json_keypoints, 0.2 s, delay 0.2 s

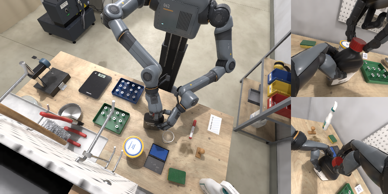R 639 95 228, 0 1 -100, 81 58 0, 30, tips 16 22 123, 25 68 124, 6 68 124, -14 43 57. L 634 118 129, 22 -76 -62, -96 -29 1, 50, tips 16 -11 124, 26 -78 125, 6 -78 125, -15 -75 121. Camera 964 148 943, -47 -17 -87, -40 92 4
{"right": {"points": [638.9, 94.5, 348.1, 618.5, 80.9, 227.9, 659.2, 109.9, 228.2], "thumb": [16.3, 21.6, 123.4], "index": [25.4, 67.9, 124.4], "middle": [5.6, 68.3, 124.3], "ring": [-13.5, 42.7, 56.7]}, "left": {"points": [607.5, 209.1, 203.4, 600.5, 108.3, 129.7, 667.8, 128.4, 129.2], "thumb": [16.0, -11.4, 123.5], "index": [26.4, -77.9, 124.7], "middle": [5.6, -78.3, 124.6], "ring": [-15.1, -74.8, 121.2]}}

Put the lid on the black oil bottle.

{"right": {"points": [639.5, 93.2, 343.7, 621.6, 96.7, 223.8, 656.8, 92.3, 223.6], "thumb": [20.8, 57.6, 109.8], "index": [23.5, 49.2, 118.3], "middle": [5.6, 50.4, 117.3], "ring": [-13.4, 42.7, 56.6]}, "left": {"points": [608.1, 209.8, 203.0, 608.4, 111.1, 129.4, 661.3, 127.0, 129.0], "thumb": [21.2, -50.6, 113.5], "index": [24.4, -55.1, 119.5], "middle": [5.6, -65.4, 121.4], "ring": [-15.1, -68.8, 120.2]}}
